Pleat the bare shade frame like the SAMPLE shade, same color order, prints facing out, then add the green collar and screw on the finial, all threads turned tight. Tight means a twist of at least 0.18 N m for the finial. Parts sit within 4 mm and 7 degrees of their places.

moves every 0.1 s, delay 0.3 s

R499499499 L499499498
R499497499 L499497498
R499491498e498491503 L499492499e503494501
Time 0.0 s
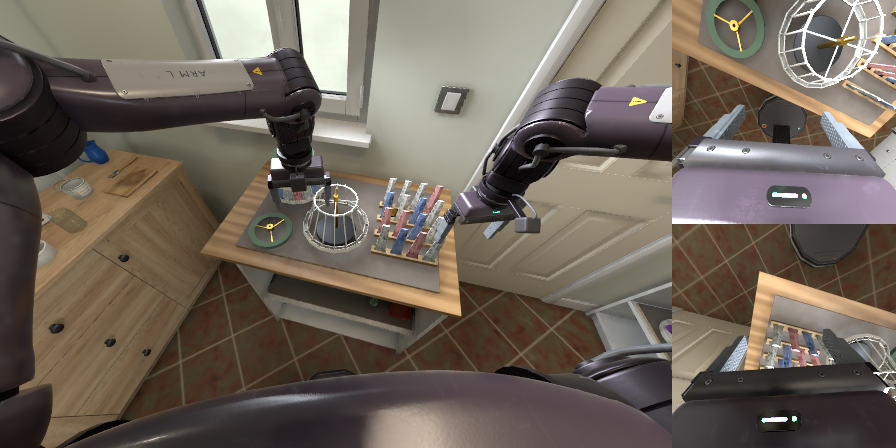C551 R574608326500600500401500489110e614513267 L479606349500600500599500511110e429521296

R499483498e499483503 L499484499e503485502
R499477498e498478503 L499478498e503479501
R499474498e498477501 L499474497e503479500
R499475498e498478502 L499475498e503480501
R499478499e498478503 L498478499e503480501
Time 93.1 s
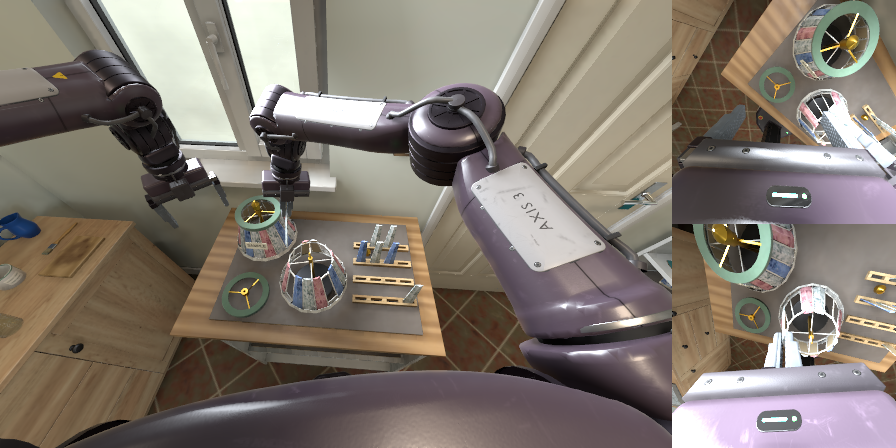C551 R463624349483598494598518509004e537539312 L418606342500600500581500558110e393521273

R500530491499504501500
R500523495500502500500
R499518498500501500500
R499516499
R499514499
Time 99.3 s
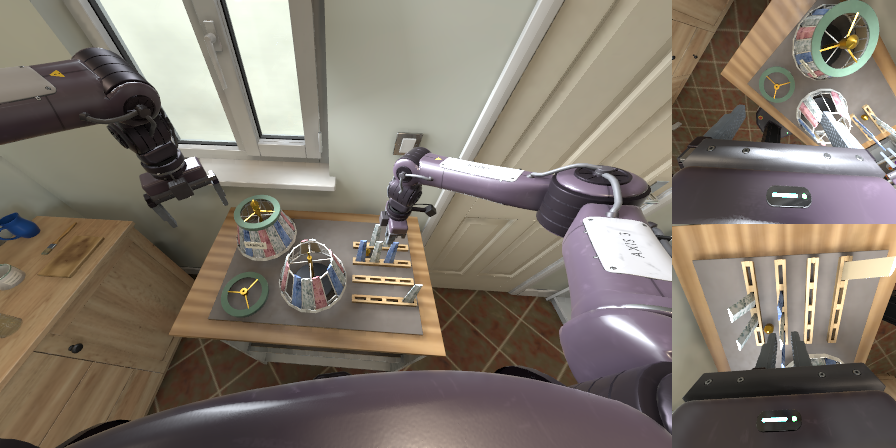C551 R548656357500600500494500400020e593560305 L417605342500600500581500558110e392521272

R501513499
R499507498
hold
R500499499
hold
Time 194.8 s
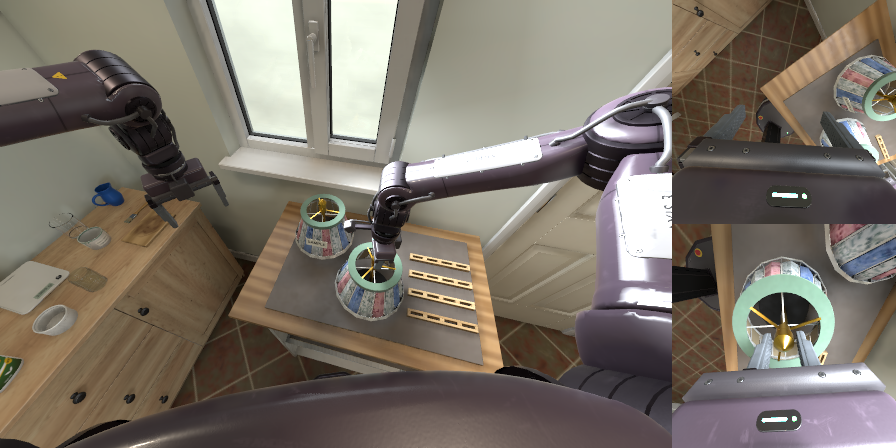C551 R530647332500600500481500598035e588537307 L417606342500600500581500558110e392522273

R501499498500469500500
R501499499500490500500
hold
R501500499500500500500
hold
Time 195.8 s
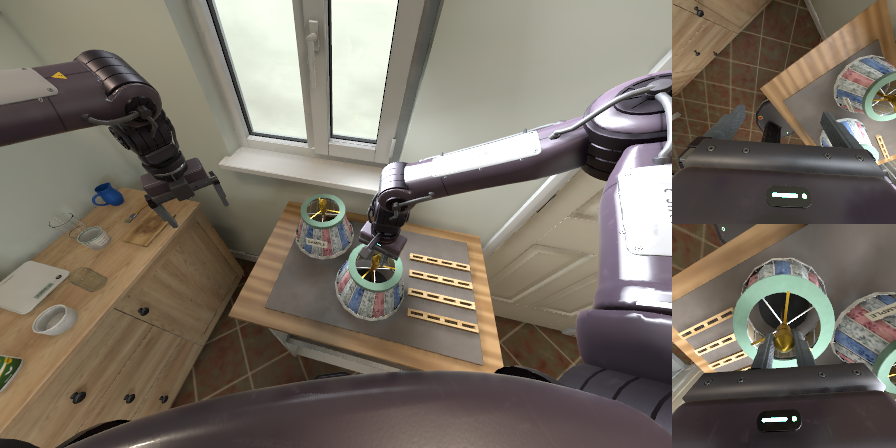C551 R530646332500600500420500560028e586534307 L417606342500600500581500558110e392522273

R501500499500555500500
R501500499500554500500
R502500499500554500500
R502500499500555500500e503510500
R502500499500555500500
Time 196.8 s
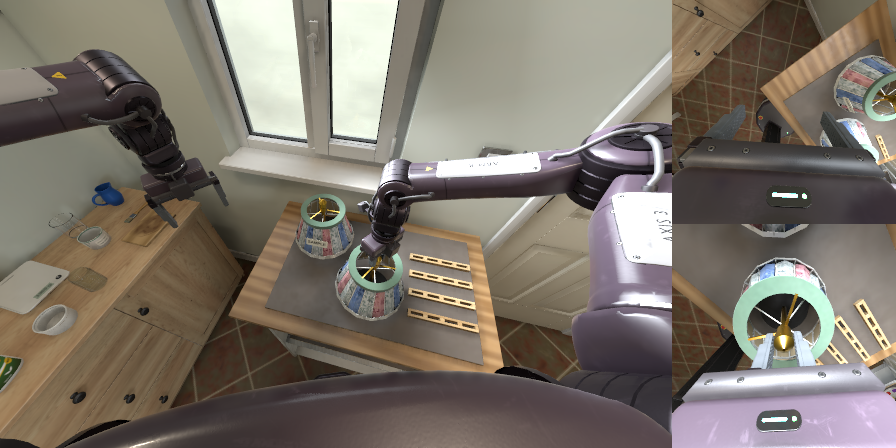C551 R530646332500600500590500544027e593547306 L417605342500600500581500558110e392522273

R502500499500555500500
R502500499500554500500
R502500499500555500500e498501501 Le503501504
R502500499500555500500e496496502 Le503501504
R502500499500555500500
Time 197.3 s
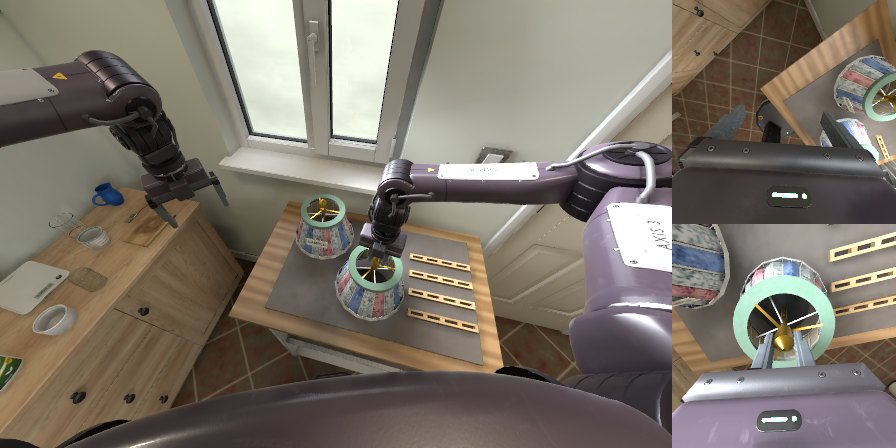C551 R530647332500600500583500444027e594552305 L417606342500600500581500558110e392522273

R502500499500555499500e498502502
R502500499500554499500e496498502
R502500499500554500500
R502500499500555500500e498499501 Le503500504
R502500499500555500500e497497503
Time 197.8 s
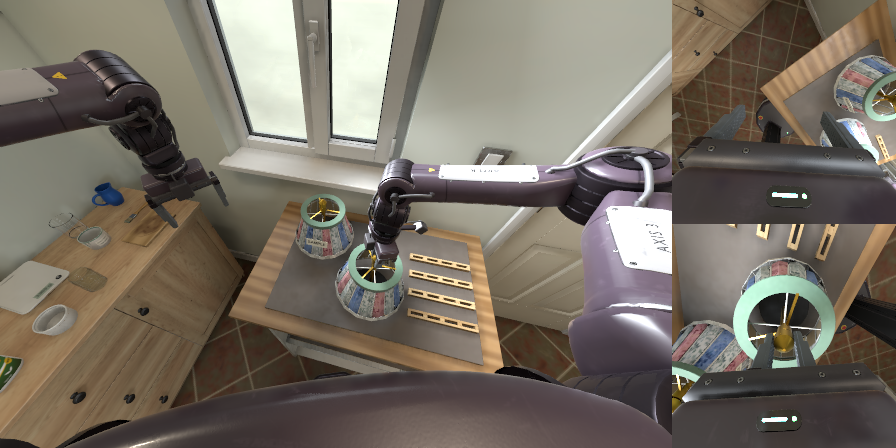C551 R530646332500600500494500400028e594551306 L417605342500600500581500558110e392521273

R502500499500555500500
R502500499500555500500e499507501
R502500499500554500500
R502500499500550500500
R502500499500532500500
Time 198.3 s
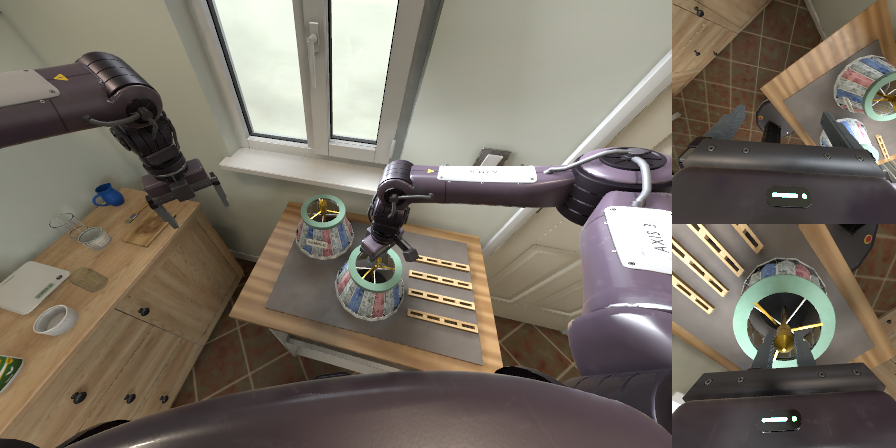C551 R530647332500600500410500456027e594554305 L417606342500600500581500558110e392522273

hold
hold
R502500499500500500500
hold
R502500499500499500510
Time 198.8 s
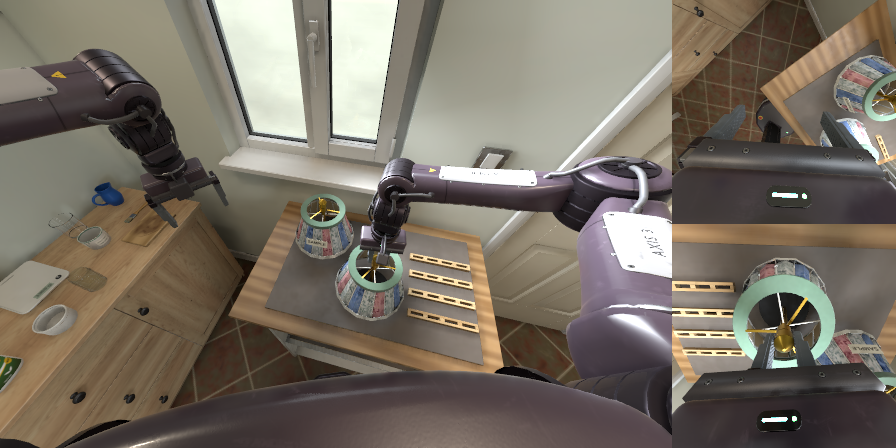C551 R530646332500600500401500514027e595555305 L417605342500600500581500558110e392522273

R502500498500499500508
hold
R501500499
R500500499500496500500
R499499499500477500500e494493504
R499499499500456500500
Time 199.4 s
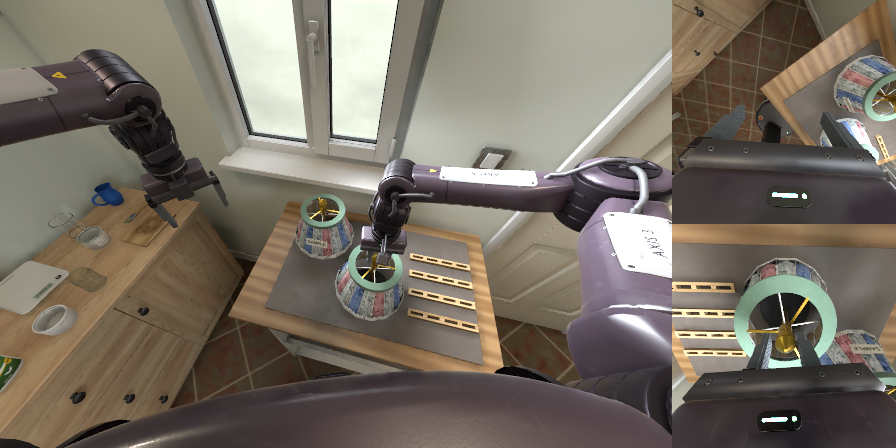C551 R530647332500600500401500513035e595556305 L417605342500600500581500558110e392522273

R500499499500447500500
R501499498500445500500
R500499498500445500500e495490503
R500499499500446500500
R501499499500446500500
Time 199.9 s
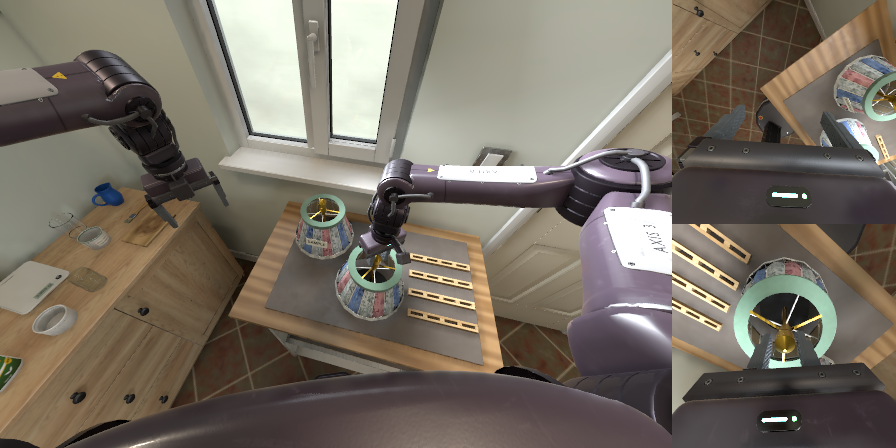C551 R530647332500600500419500441036e594552306 L417606342500600500581500558110e392522273

R500500499500446500500e497491502
R500500499500445500500
R500499499500445500500e495488502
R501499499500446500500
R501499499500446500500
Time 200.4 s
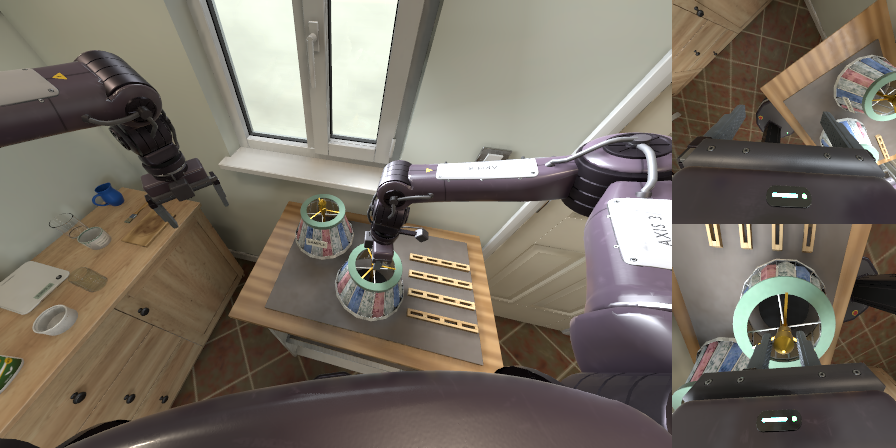C551 R530647332500600500511500401036e592547306 L417606342500600500581500558110e392522273

R500499499500446501500
R501499498500445500500e493488502
R501499498500445500500
R500499499500445500500
R500500499500446500500e492489502
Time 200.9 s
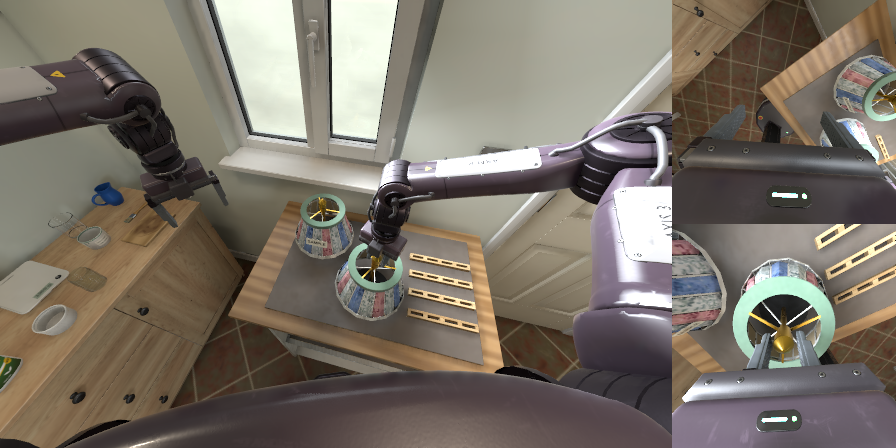C551 R530647332500600500591500459036e590541307 L417605342500600500581500558110e392521273

R501500499500446500500e497496501
R501499499500445500500
R501500499500446500500e499503501
R500499499500446501500
R501500499500445501500e498502501
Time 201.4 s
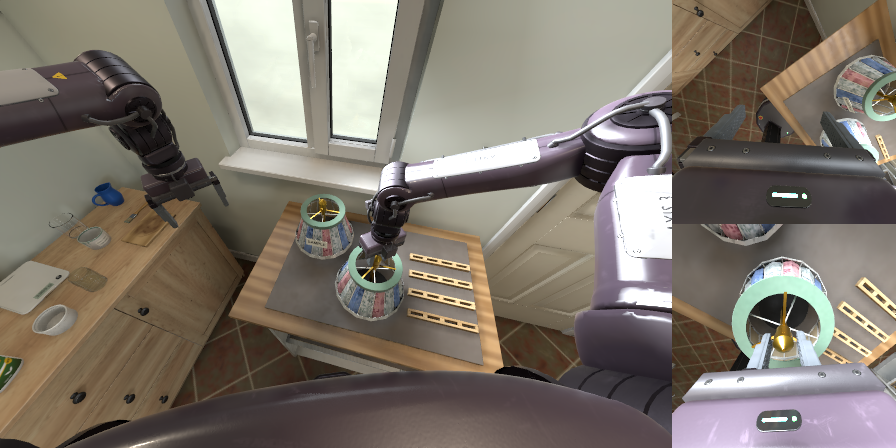C551 R530647332500600500581500558036e588537307 L417606342500600500581500558110e392522273

R500499499500445500500e499500501
R501499498500446500500e499503501
R501499499500446500500
R501500499500445500500
R500499499500445500500
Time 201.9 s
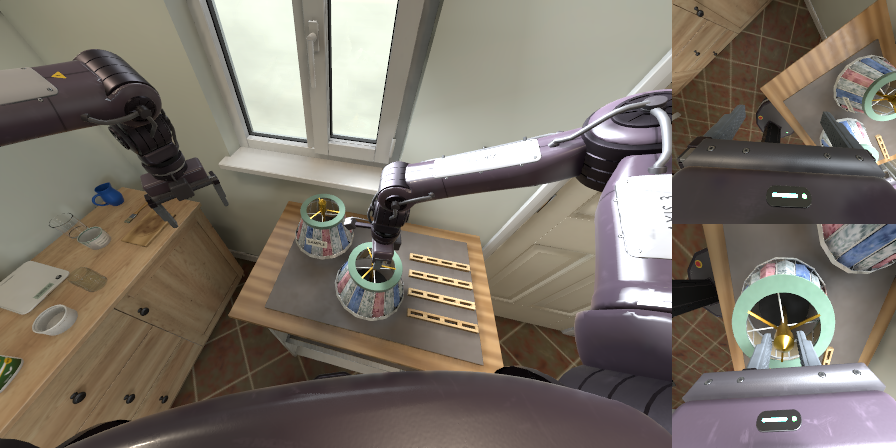C551 R530647332500600500491500600036e588537307 L417605342500600500581500558110e392522273

R500499499500449500465
R501499498500469500500
R501499498500490500500
R501500499
R502500499500500500500
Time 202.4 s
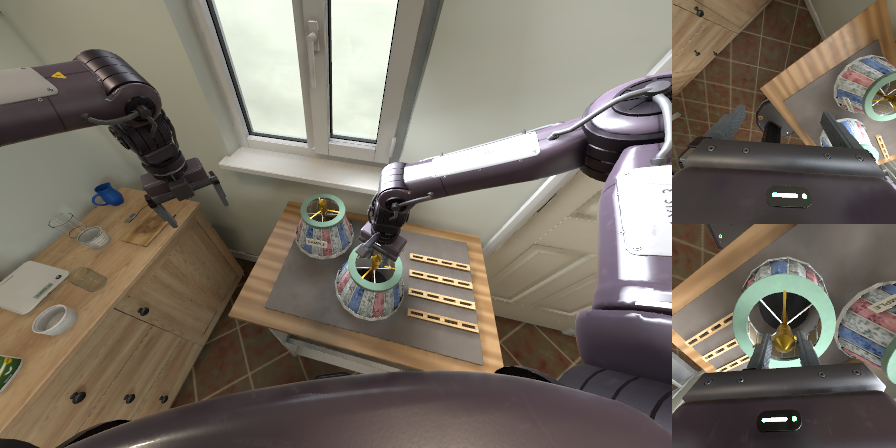C551 R530647332500600500417500555034e585532307 L417605342500600500581500558110e392522273

hold
R502500499500504500500
R502500499500524500500
R501500499500544500500
R501500499500553500500
R501500499500555500500
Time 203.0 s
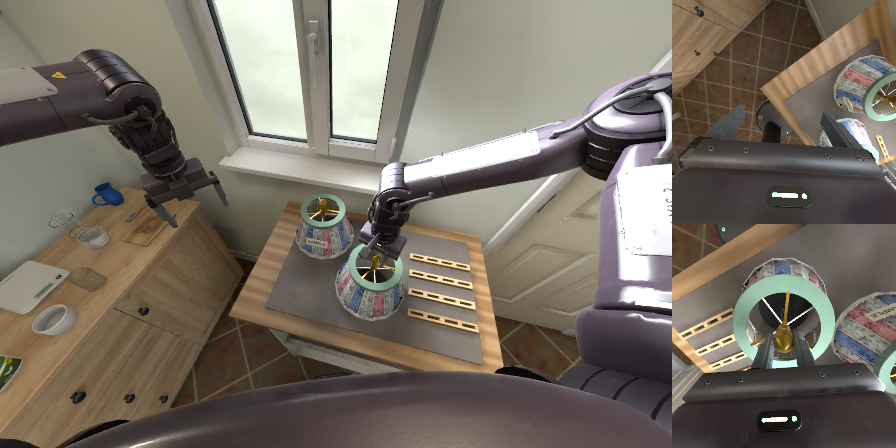C551 R530647332500600500420500560027e586534307 L417605342500600500581500558110e392522273

R501500499500554500500
R501500499500554500500
R501500499500555500500
R501500499500555500500e501510501
R502500499500555500500
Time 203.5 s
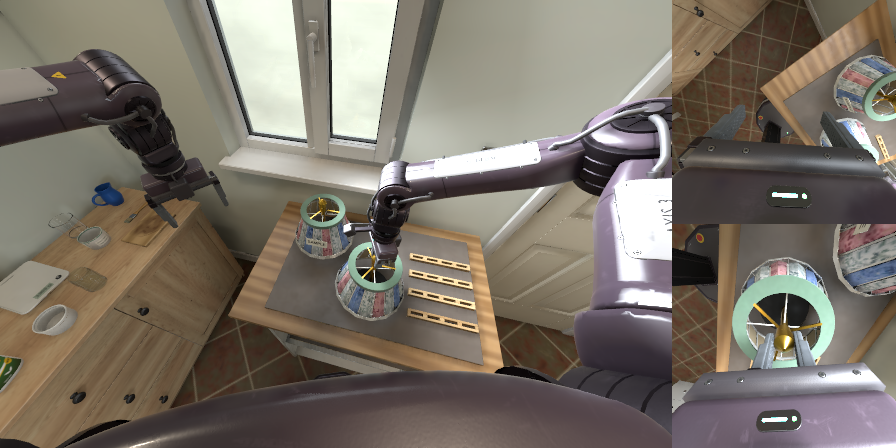C551 R530647332500600500508500600027e590541307 L417605342500600500581500558110e392522273

R502500499500555500500
R502500499500555500500
R502500499500554500500e501509500
R502500499500554500500
R502500499500555500500
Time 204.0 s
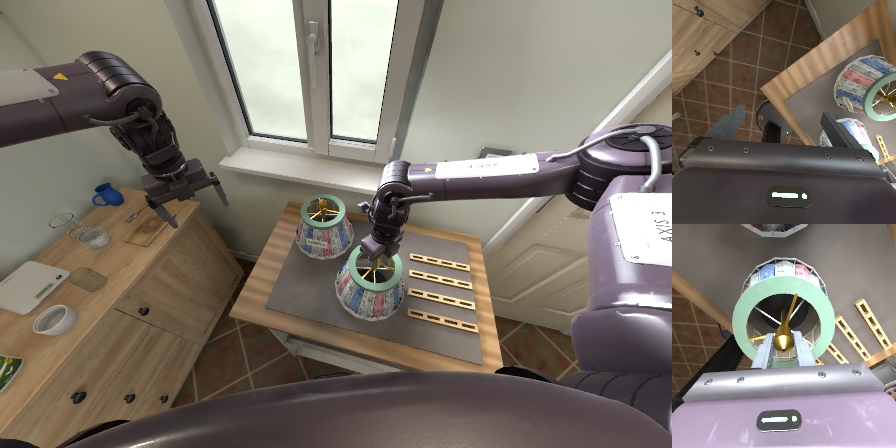C551 R530647332500600500590500543027e593547306 L417606342500600500581500558110e392522273

R502500499500555500500
R502500499500555500500e500508501
R502500499500555500500e499504502
R502500499500554500500e497498502 Le503501503
R502500499500554500500
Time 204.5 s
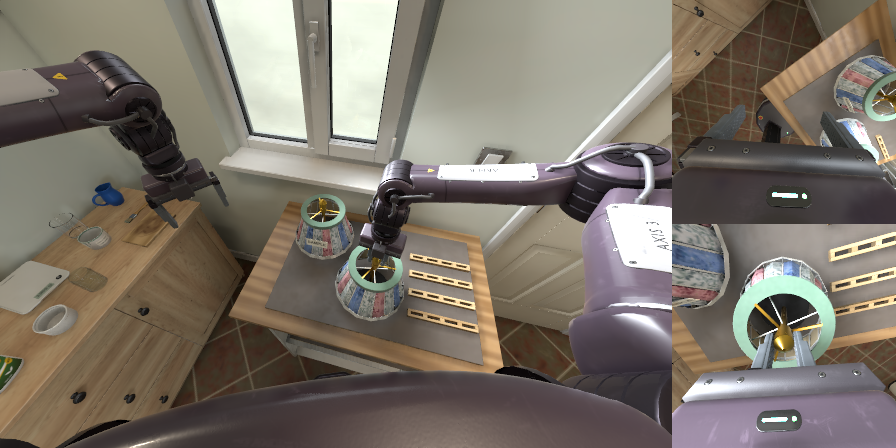C551 R530647332500600500583500444027e594552306 L417606342500600500581500558110e392522273

R502500499500555500500e498504502
R502500499500555500500e497498503
R502500499500554500500
R502500499500554500500e498503502
R502500499500555500500e497498503
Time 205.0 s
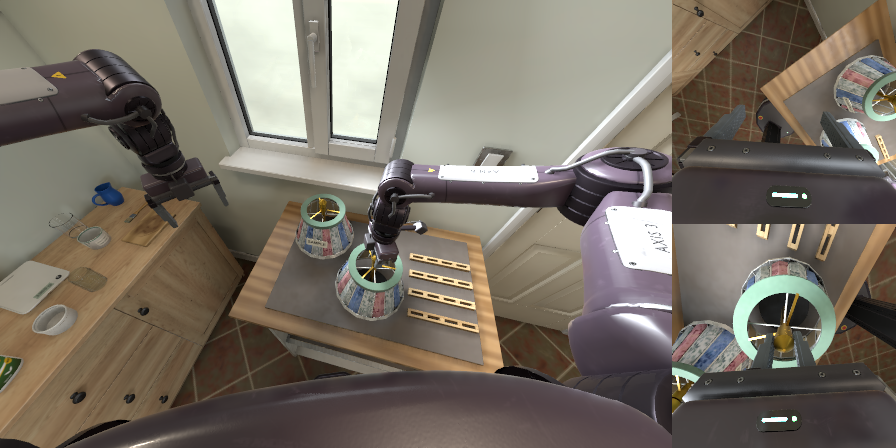C551 R530647332500600500493500400027e594552306 L417606342500600500581500558110e392521273

R502500499500555500500
R502500498500555500500e499504501
R502500498500554500500
R502500498500551500500
R502500498500531500500
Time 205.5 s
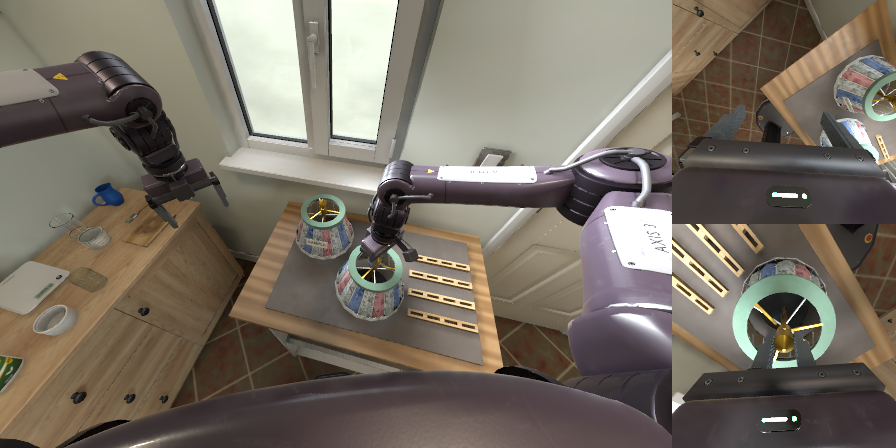C551 R530647332500600500410500456027e594553305 L417606342500600500581500558110e392522273

R502500498500511500500
hold
hold
R502500498500499500510
R502500498500499500508
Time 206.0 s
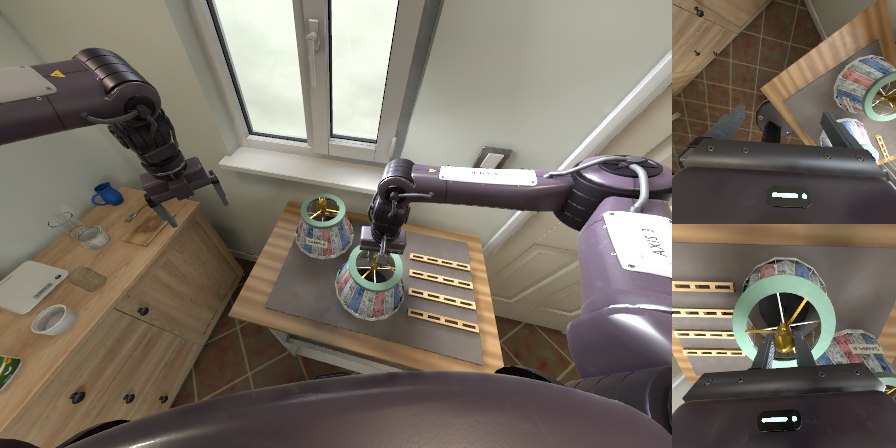C551 R530647332500600500401500515027e595555305 L417605342500600500581500558110e392521273

hold
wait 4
R500500499
R500500499500496500500
R500499499500477500500
R499499499500458500500e495491503
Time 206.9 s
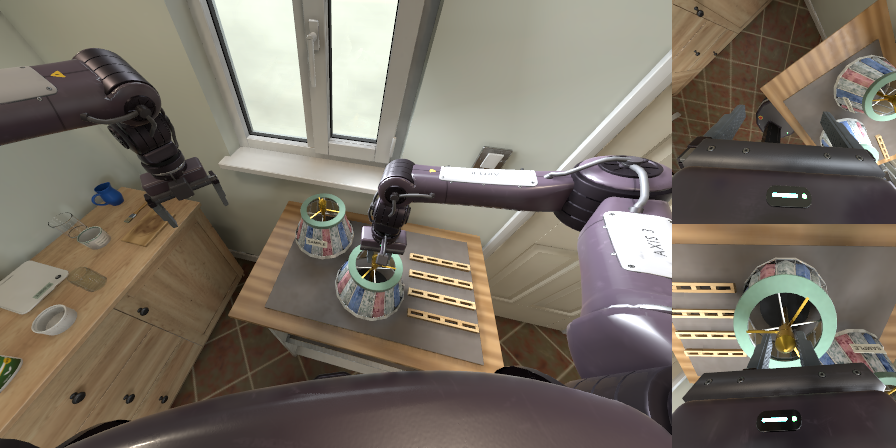C551 R530647332500600500401500514035e595555305 L417605342500600500581500558110e392521273

R499499499500450500500
R501499499500448500500
R501500498500448500500
R500499499500448500500e495490503
R501499499500448500500
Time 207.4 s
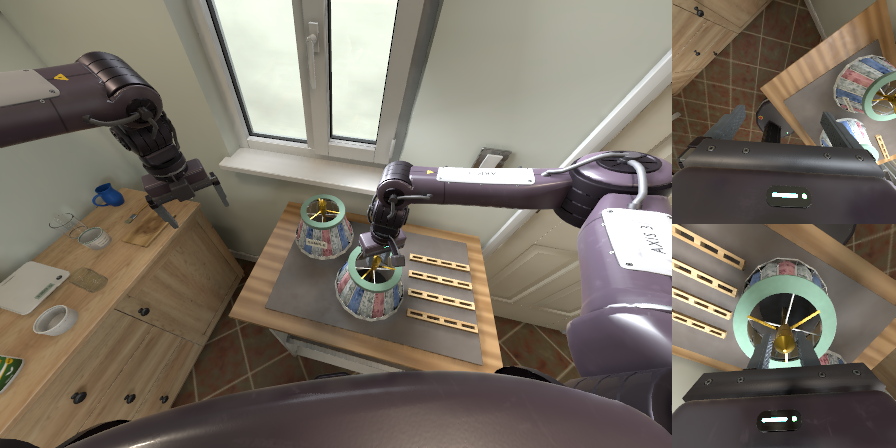C551 R530648332500600500412500453035e594553306 L417606342500600500581500558110e392522273

R501499499500448500500
R500500498500448500500e496491502
R500499499500448500500
R501499499500448500500
R501499499500448500500e495491502
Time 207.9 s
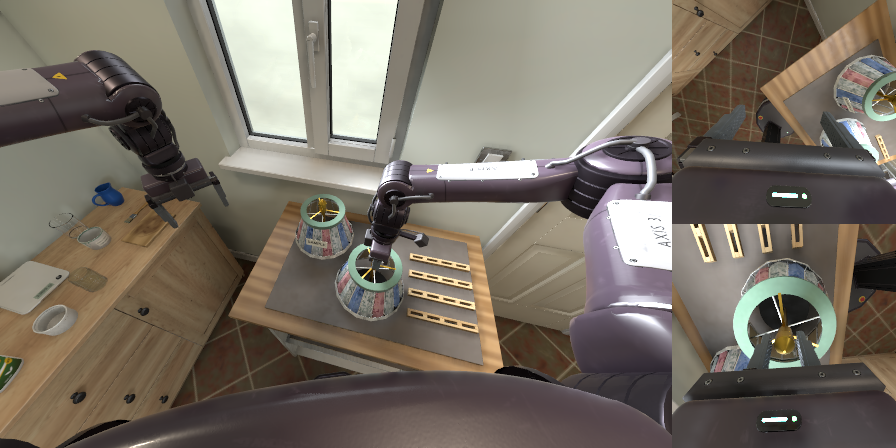C551 R530647332500600500491500400035e592547306 L417606342500600500581500558110e392522273

R501499499500448500500
R500500499500448500500e491489503
R500500498500448500500
R500499498500448500500
R500499499500448500500
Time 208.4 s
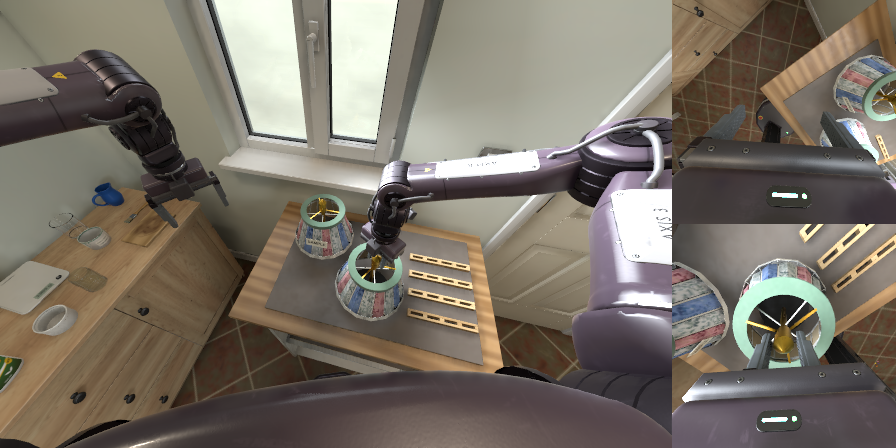C551 R530647332500600500579500438035e590542307 L417606342500600500581500558110e392522273

R501499499500452500465e494489501
R501499499500470501500
hold
R501500499500499500500
hold
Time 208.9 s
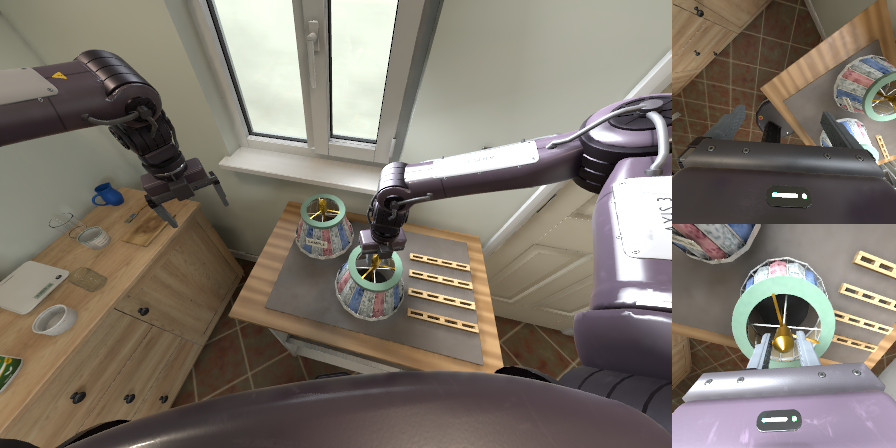C551 R530647332500600500597500526035e587536307 L417605342500600500581500558110e392521273

hold
R502500499500504500500
R502500499500523500500
R502500499500543500500e502509501
R502500499500552500500
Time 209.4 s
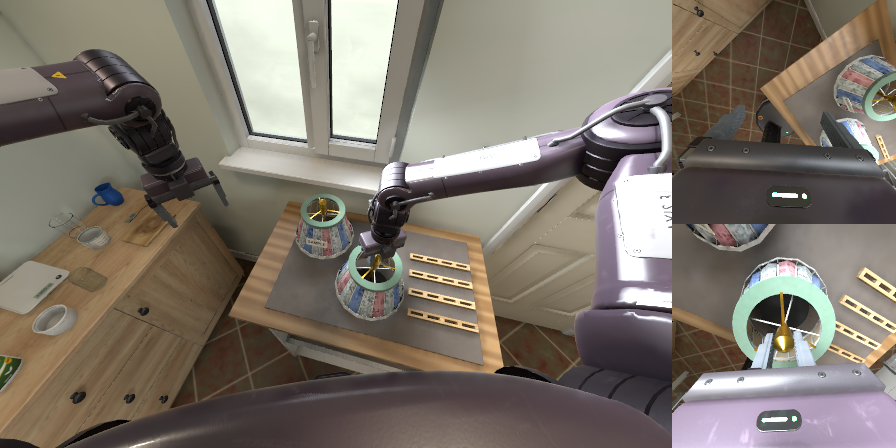C551 R530647332500600500596500528027e588537307 L417605342500600500581500558110e392521273

R502500499500554500500
R502500499500554500500
R502500499500554500500e500510501
R502500499500554500500
R502500499500554500500
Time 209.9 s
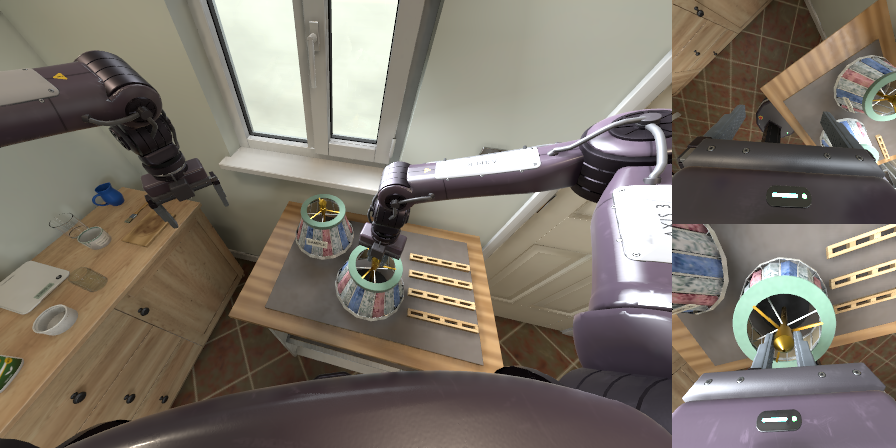C551 R530647332500600500580500439027e591543307 L417606342500600500581500558110e392522273

R502500499500554500500
R502500499500554500500e501509500
R502500499500554500500
R502500499500554500500
R501500499500554500500e500508501
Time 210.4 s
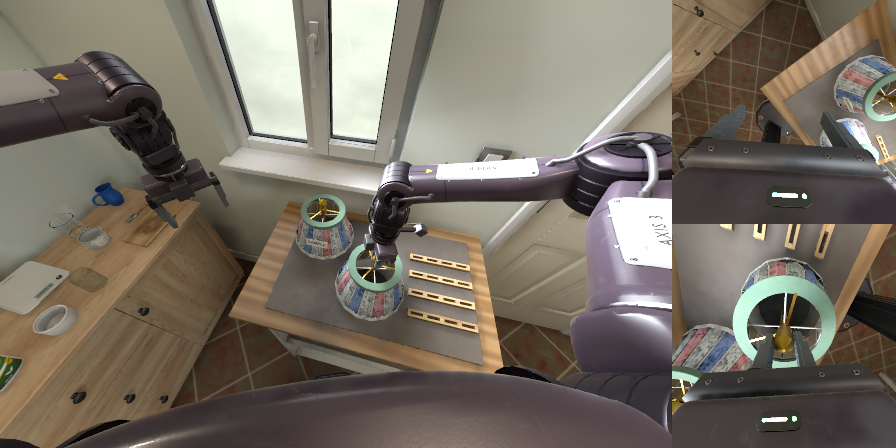C551 R530647332500600500489500401027e593548306 L417606342500600500581500558110e392521273

R501499499500554500500
R501499500500555500500
R501500500500553500500
R501500501501541500500e500505500
R501500500501527500500
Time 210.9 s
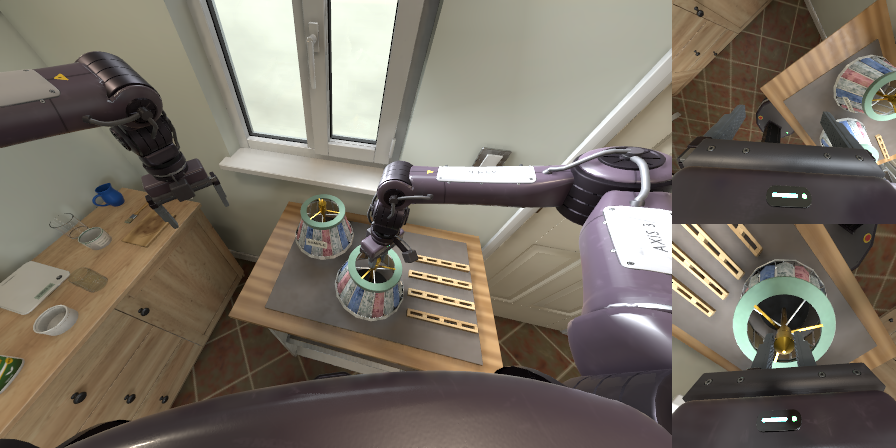C551 R530648332500600499410500457028e594554306 L417606342500600500581500558110e392522273

R502500500500515500500
R502500499500508500500
R502500499500505500500
R502500499500503500500
R502499499500503500500
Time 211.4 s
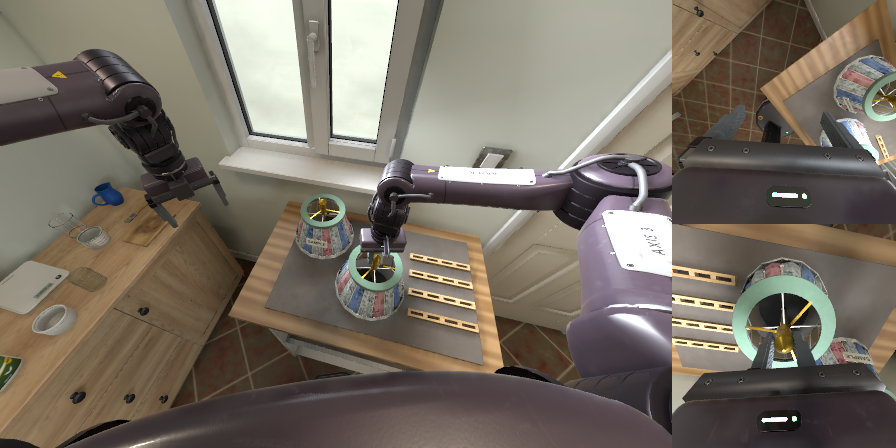C551 R530647332500600500400500503028e595555305 L417605342500600500581500558110e392521273

hold
hold
R502499499501501500518
hold
R502499499500500500500
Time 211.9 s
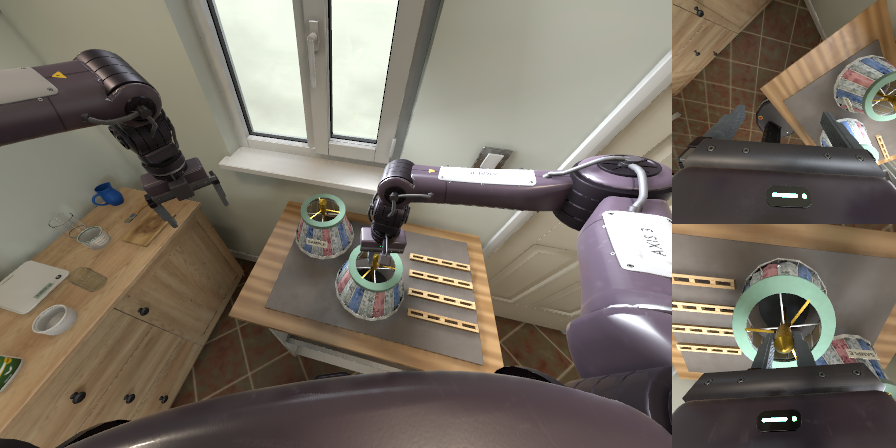C551 R530647332500600500400500507027e595555305 L417605342500600500581500558110e392521273

hold
hold
R500500499
R499499499
R499493498
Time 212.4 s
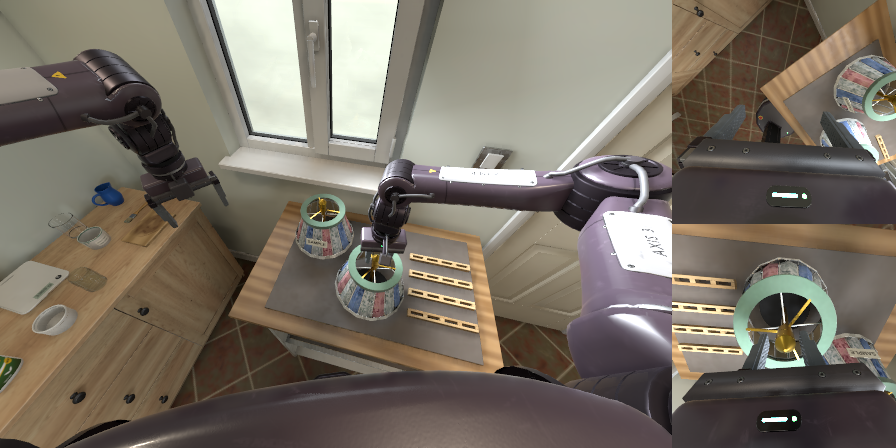C551 R530647332500600500400500507045e595555305 L417605342500600500581500558110e392521273

R500484499e499487502
R502473500500499500500e499473500
R505467501500496500500e501467498
R516473507500490500500e504468494
R527483515500483500500e509477491
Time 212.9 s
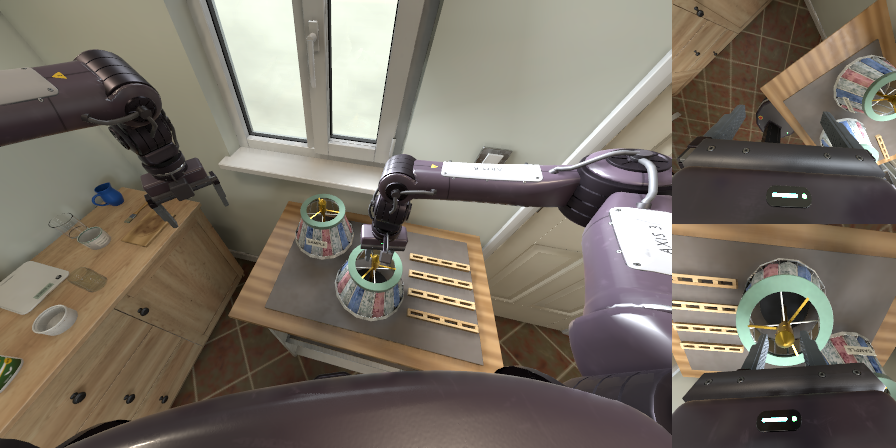C551 R530640332500600500400500507045e595548305 L417605342500600500581500558110e392521273

R539492522500476500500e512489489
R546496526500472500500e513494489
R546498526500474500500e511498491
R540499522500479500500e507499494
R528498515500487499500e502498498
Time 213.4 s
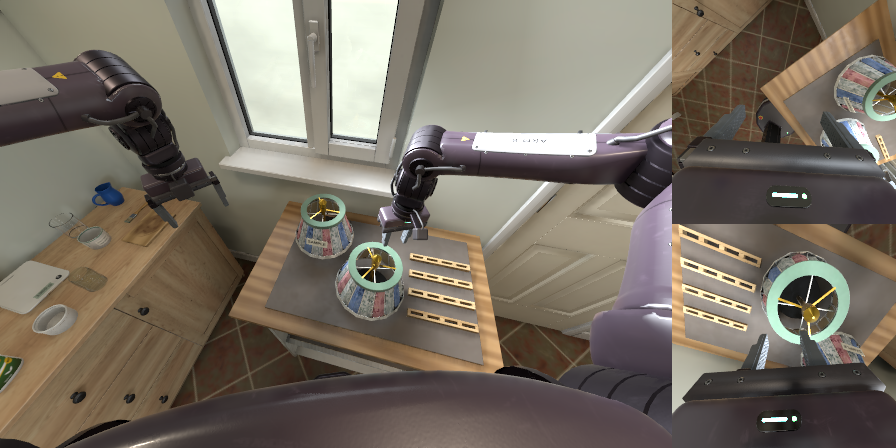C551 R546632342500600500404500471045e602538299 L417606342500600500581500558110e392521273

R517498509501494499500
R507499503
R502499500
hold
hold
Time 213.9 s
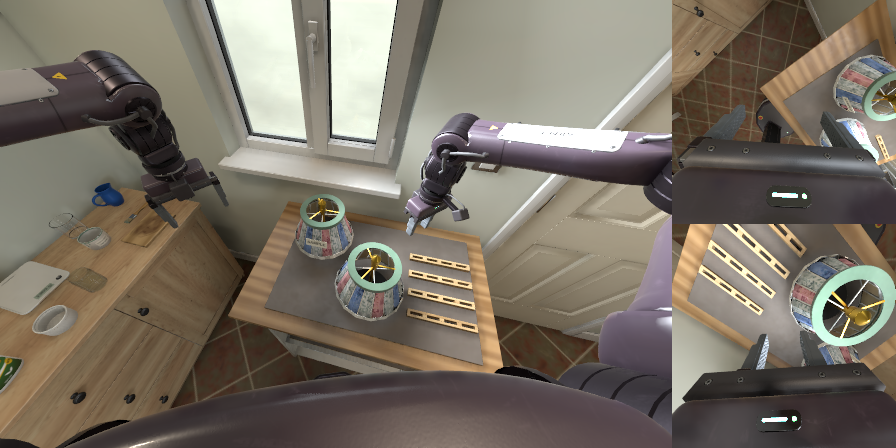C551 R560632350500600500413500451045e605538296 L417606342500600500581500558110e391522273

hold
hold
R499499498
hold
R499500498
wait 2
R500499499
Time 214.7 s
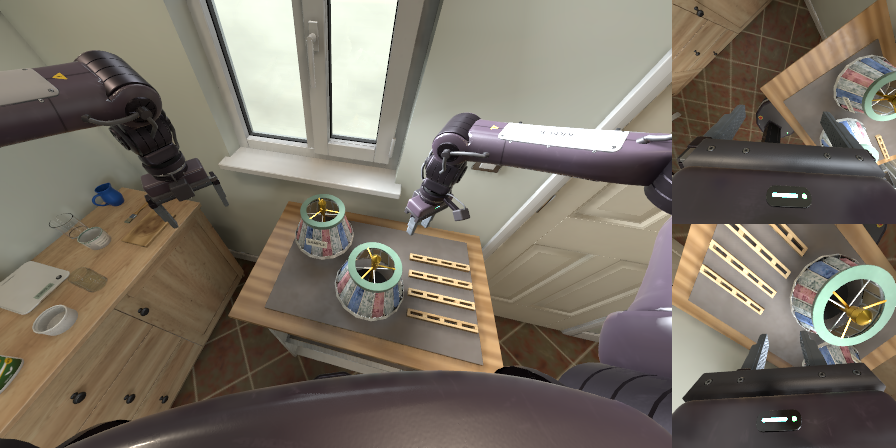C551 R560632350500600500413500451045e605538296 L417606342500600500581500558110e392522273

hold
hold
hold
hold
hold
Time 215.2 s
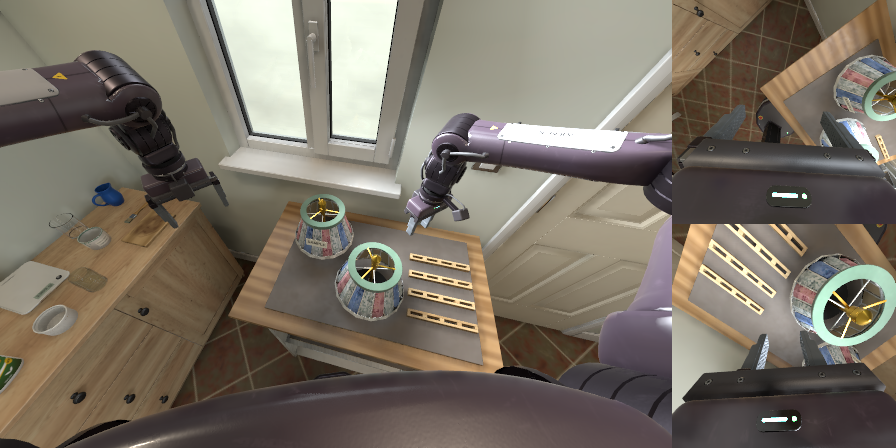C551 R560632350500600500413500451045e605538296 L417606342500600500581500558110e392522273

hold
hold
hold
hold
hold
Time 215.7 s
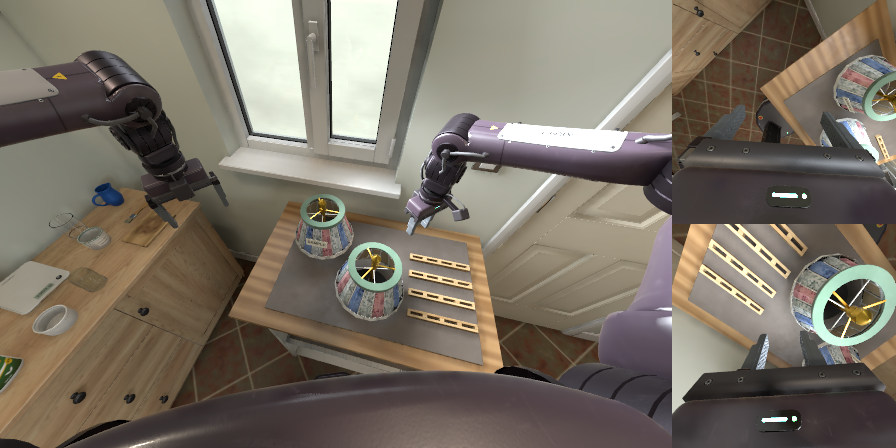C551 R560632350500600500413500451045e605538296 L417606342500600500581500558110e392522273

done
